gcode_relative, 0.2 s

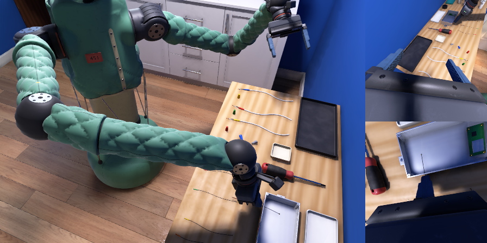R 934 270 29, 29 29 -91, 70 -71 0, 0. L 543 638 228, 84 -21 -50, -38 -89 -26, 110. Camera 1165 -62 758, -63 26 -73, 40 92 -1

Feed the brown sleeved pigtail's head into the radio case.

T1 G91 G1 X0.1 Y0.3 Z0.2
T2 G91 G1 X0.1 Y-0.1 Z0.0
